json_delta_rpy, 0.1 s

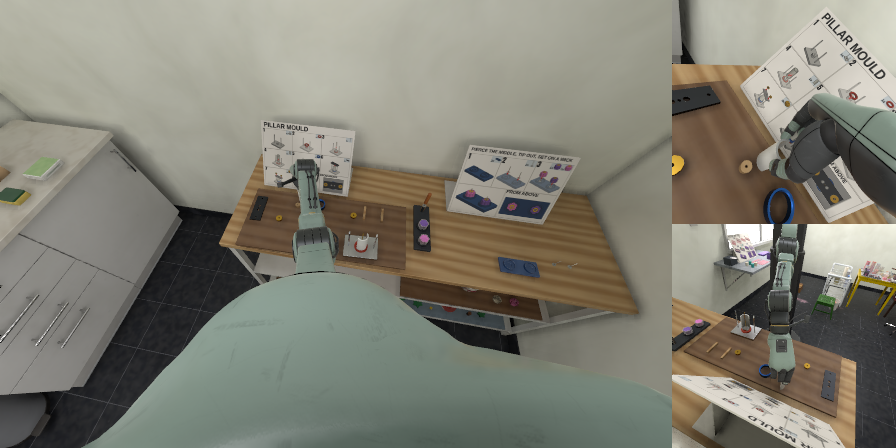R 816 15 97, 0 0 -100, 99 12 0, 22, tips 20 26 149, 20 83 150, 8 52 88, -14 48 78. Camera 97 -13 943, 51 -10 -86, -19 -98 0

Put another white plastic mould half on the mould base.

{"arm": {"grip": 0.06, "index": {"index_x": 0.0, "index_y": -0.9, "index_z": -0.2}, "middle": {"middle_x": 0.0, "middle_y": 0.1, "middle_z": -2.2}, "ring": {"ring_x": 0.0, "ring_y": 0.0, "ring_z": -1.3}}}
